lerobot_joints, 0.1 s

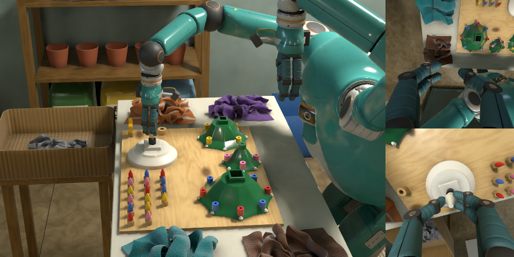R joints 128 43 -92 74 106 -82 -19, 596 -62 866, 1 0 -100, 26 97 0, 12, tips 0 -15 145, 12 14 146, -12 15 146. L joints 51 132 17 100 -40 115 -55, 316 352 1169, 0 0 -100, 0 -100 0, 31, tips 0 25 145, 12 -24 147, -12 -23 146. Torso joints 359. Base. Camera 631 1543 1714, -9 -88 -47, -100 9 1
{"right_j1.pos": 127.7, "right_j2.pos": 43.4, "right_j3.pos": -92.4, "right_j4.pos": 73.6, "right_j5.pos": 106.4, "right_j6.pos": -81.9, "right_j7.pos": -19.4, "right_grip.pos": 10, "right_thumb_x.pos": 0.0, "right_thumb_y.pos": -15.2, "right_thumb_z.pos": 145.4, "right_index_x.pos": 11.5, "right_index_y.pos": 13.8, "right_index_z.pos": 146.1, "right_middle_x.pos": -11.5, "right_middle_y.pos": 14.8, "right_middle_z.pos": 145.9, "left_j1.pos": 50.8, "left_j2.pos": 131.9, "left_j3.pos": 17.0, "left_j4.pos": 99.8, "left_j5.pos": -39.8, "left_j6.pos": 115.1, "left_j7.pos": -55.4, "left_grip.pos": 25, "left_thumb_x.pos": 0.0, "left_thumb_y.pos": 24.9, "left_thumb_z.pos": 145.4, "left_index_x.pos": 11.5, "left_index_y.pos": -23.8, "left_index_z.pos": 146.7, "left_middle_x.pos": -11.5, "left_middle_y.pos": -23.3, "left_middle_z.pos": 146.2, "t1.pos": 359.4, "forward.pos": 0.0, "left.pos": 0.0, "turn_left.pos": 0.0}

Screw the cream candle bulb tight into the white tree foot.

{"right_j1.pos": 128.4, "right_j2.pos": 43.5, "right_j3.pos": -94.1, "right_j4.pos": 73.8, "right_j5.pos": 107.4, "right_j6.pos": -80.9, "right_j7.pos": 7.8, "right_grip.pos": 0, "right_thumb_x.pos": 0.0, "right_thumb_y.pos": 0.0, "right_thumb_z.pos": 139.1, "right_index_x.pos": 11.5, "right_index_y.pos": 3.4, "right_index_z.pos": 142.4, "right_middle_x.pos": -11.5, "right_middle_y.pos": 2.8, "right_middle_z.pos": 141.4, "left_j1.pos": 50.7, "left_j2.pos": 132.2, "left_j3.pos": 16.9, "left_j4.pos": 99.6, "left_j5.pos": -39.6, "left_j6.pos": 114.9, "left_j7.pos": -55.6, "left_grip.pos": 25, "left_thumb_x.pos": 0.0, "left_thumb_y.pos": 24.6, "left_thumb_z.pos": 145.3, "left_index_x.pos": 11.5, "left_index_y.pos": -23.6, "left_index_z.pos": 146.3, "left_middle_x.pos": -11.5, "left_middle_y.pos": -23.6, "left_middle_z.pos": 146.3, "t1.pos": 358.9, "forward.pos": -0.1, "left.pos": -0.1, "turn_left.pos": 0.0}
